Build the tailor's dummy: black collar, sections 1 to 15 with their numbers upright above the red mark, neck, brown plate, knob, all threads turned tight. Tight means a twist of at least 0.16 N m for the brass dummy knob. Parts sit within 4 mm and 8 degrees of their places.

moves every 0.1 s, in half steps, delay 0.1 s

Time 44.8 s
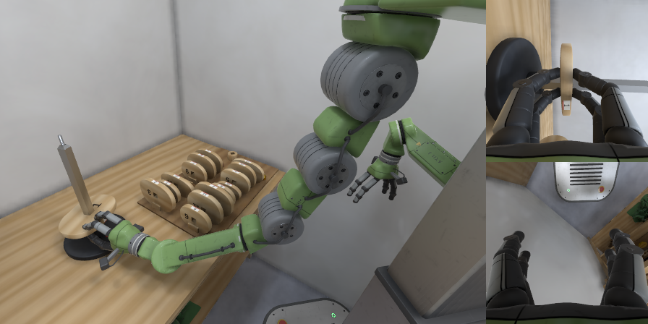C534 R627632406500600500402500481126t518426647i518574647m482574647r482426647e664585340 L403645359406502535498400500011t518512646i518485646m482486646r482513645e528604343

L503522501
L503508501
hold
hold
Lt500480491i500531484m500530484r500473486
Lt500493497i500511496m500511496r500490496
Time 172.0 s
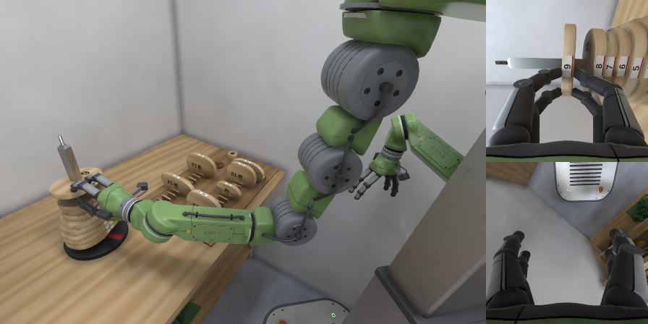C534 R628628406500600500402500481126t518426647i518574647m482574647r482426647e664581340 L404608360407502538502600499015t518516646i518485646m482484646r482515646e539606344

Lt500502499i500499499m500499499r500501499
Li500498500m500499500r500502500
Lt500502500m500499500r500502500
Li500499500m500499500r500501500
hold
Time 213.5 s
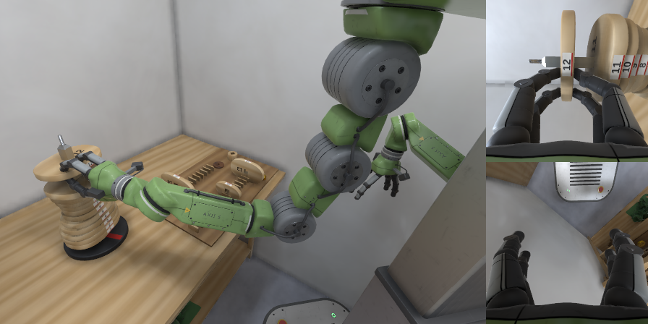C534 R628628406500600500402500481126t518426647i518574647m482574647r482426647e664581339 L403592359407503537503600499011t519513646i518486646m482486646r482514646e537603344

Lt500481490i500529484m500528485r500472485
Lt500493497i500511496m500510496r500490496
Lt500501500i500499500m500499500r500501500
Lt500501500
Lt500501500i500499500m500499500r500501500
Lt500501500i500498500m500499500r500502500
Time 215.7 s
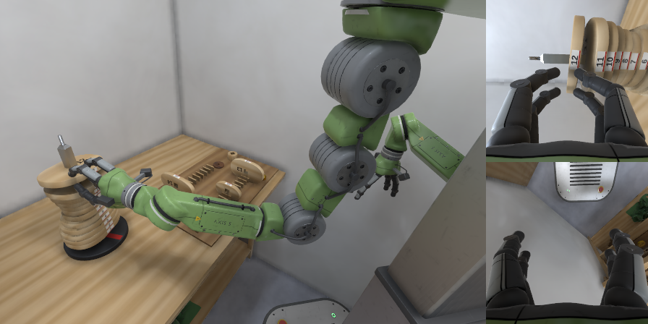C534 R628628406500600500402500481126t518426647i518574647m482574647r482426647e664581340 L412594357407502538502600499020t519518646i518481647m482482646r482519646e544605344

L536478503492514498500t500501501i500499500r500501500
L539482517486524496500t500502501i500498500m500498500
L541488530484534495500
L544496542480544493500
L544502551476550493500t500501500r500501500
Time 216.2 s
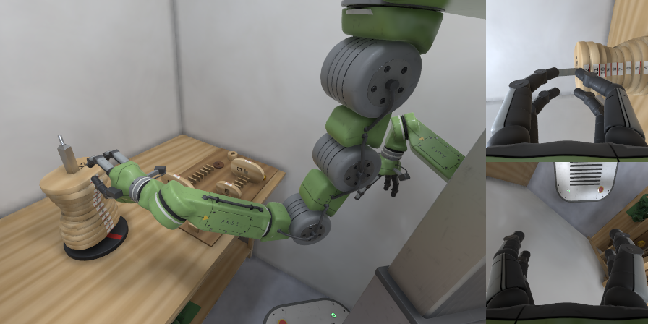C534 R628628406500600500402500481126t518426647i518574647m482574647r482426647e664581340 L423591365422514562505598483024t519520646i518480647m482480646r482520646e544604343

L546506555474550494500
L548510558472550495500
L550510562470550496500
L551512563470550496500
L552514565469548497500
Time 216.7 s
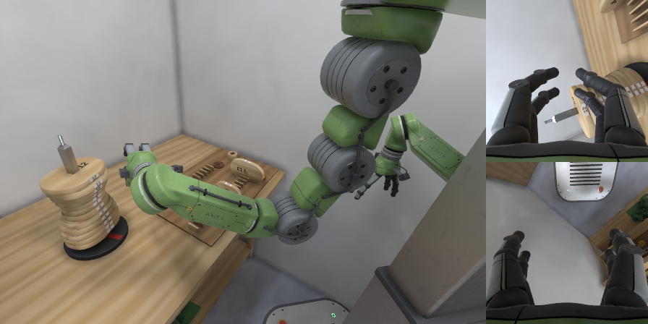C534 R628628406500600500402500481126t518426647i518574647m482574647r482426647e664581339 L435594380453534581497592460025t519520646i518479647m482480646r482520646e535602342

L556516568467548498500
L558518571465546499500
L559520575466544500500
L564522579464542501500
L566524582463540502500
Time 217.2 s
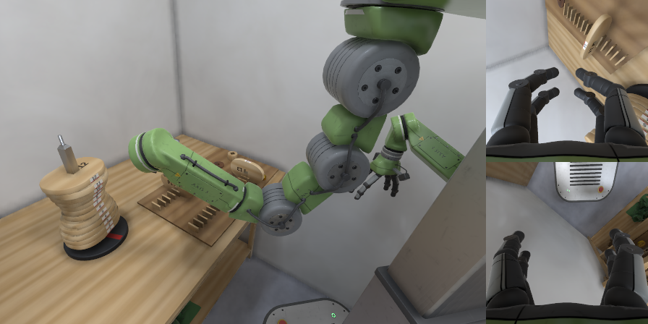C534 R627628406500600500402500481126t518426647i518574647m482574647r482426647e664581340 L452601399486560578476575438025t519520646i518479647m482480646r482521646e528599346

L570526585462538501500
L572528588460536502500
L574530589461530503500
L575534591460526502500
L575536591460522502500
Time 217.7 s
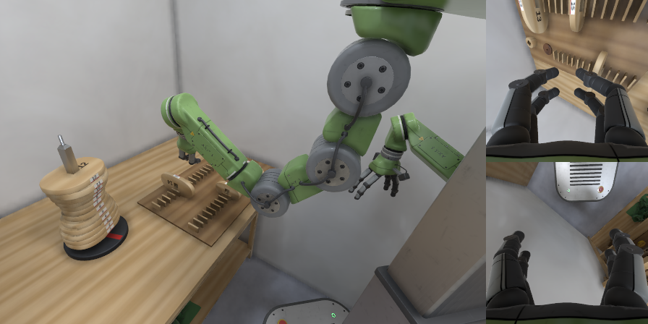C534 R628628406500600500402500481126t518426647i518574647m482574647r482426647e664581340 L473611425506587548452545424025t519520646i518479647m482480646r482521646e527595359

L575536591460518502500
L577538590459512500500
L578540592460508497500
L578542592460502494500
L574542589461498492500
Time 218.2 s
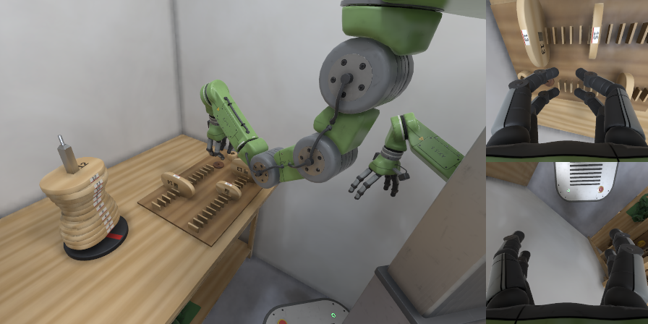C534 R628628406500600500402500481126t518426647i518574647m482574647r482426647e664581339 L494623450512599510447515417025t519520646i518479647m482480646r482521646e527588380

L568540581466496492500
L561534569472494490500
L543524549480494493500
L525514529488496495500
L510506510
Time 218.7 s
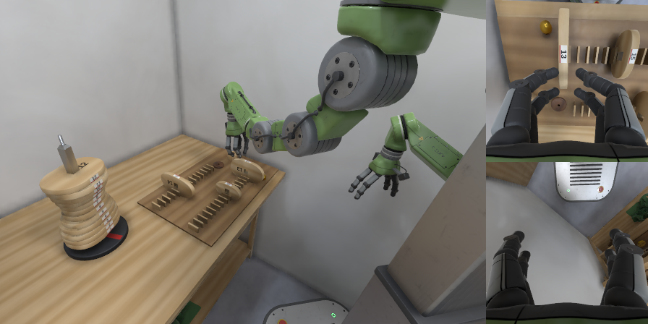C534 R628628406500600500402500481126t518426647i518574647m482574647r482426647e664580339 L505630463518598489450499413025t519520646i518479647m482480646r482521646e527576400

L503500501
hold
hold
hold
hold
hold
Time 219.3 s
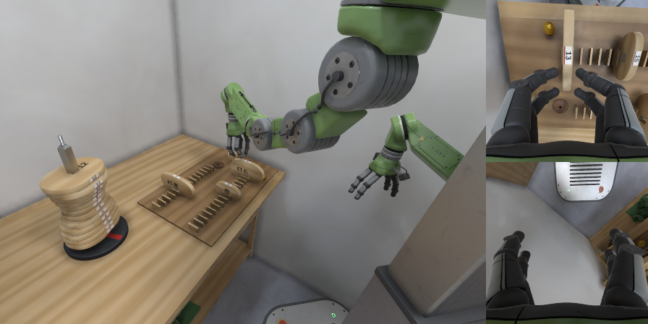C534 R628628406500600500402500481126t518426647i518574647m482574647r482426647e664580339 L506631464518598490451500413025t519520646i518479647m482480646r482521646e527576401

L501498497
L500498496
hold
hold
hold
L501504497
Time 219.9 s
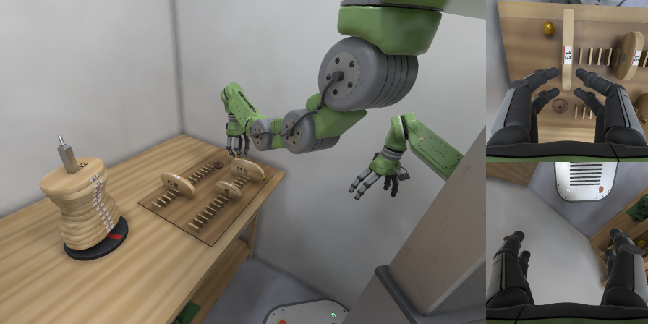C534 R628628406500600500402500481126t518426647i518574647m482574647r482426647e664580339 L506631463518598490451500413025t519520646i518479647m482480646r482521646e527576400

L501510497
L501518497
L501526497
L501532497
L501530497
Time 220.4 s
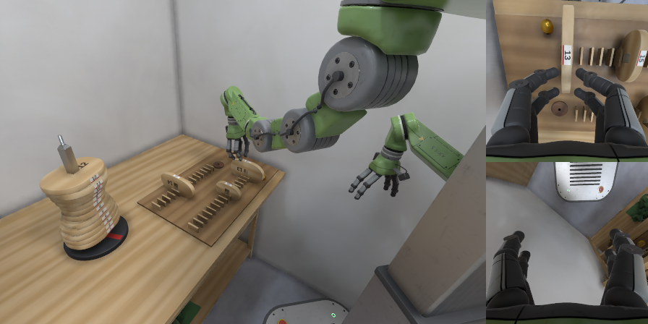C534 R628628406500600500402500481126t518426647i518574647m482574647r482426647e664580339 L505636463519598490451500413025t519520646i518479647m482480646r482521646e527578400

L501524497
L502514499
L502506499
hold
hold
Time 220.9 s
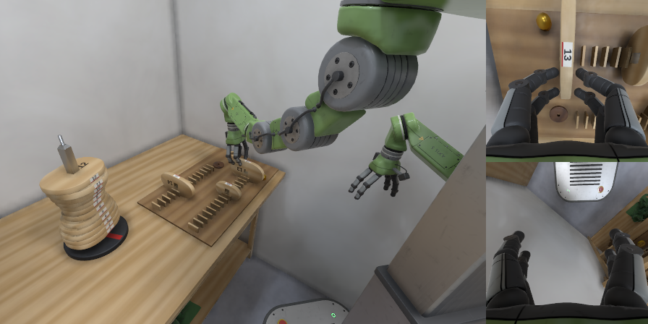C534 R628628406500600500402500481126t518426647i518574647m482574647r482426647e664580339 L505641463518598490451500413025t519520646i518479647m482480646r482521646e527579400

L501498497
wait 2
Lt500495500i500505500m500505500r500496500
hold
Lt500495500i500505500m500505500r500496500
Lt500495500i500505500m500505500r500496500
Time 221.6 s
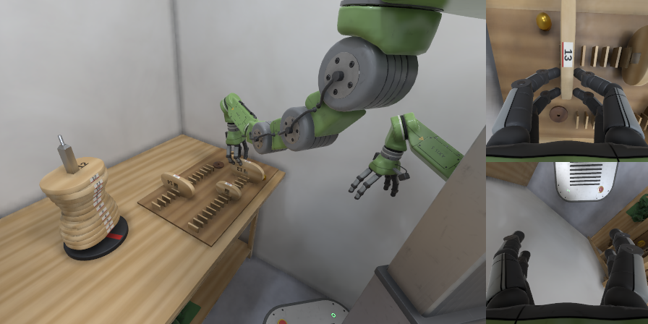C534 R628628406500600500402500481126t518426647i518574647m482574647r482426647e664580339 L505641463518598490451500413016t519516647i518484647m482484647r482517646e527579400

Lt500501500i500501500m500505500r500496500
Lt500499499i500503499m500502499r500499500
Lt500488495i500517493m500516493r500485494
Lt500477490i500531484m500529484r500471485
Lt500472485i500538477m500537477r500462477
Li500538476
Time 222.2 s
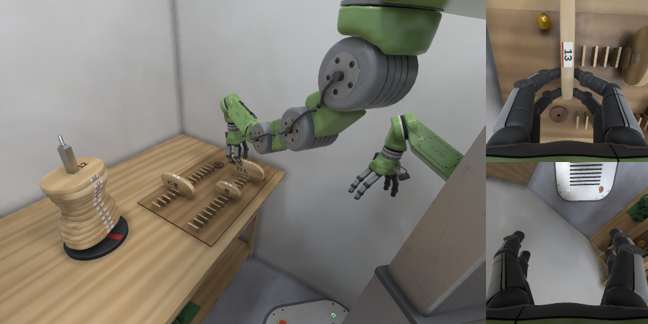C534 R628628406500600500402500481126t518426647i518574647m482574647r482426647e664580339 L505641463518598490451500413011t519513646i518486646m482487646r482514646e527579400

L501494497r500464478
L501488497
L502472499
L504450498
L499428494499502503500
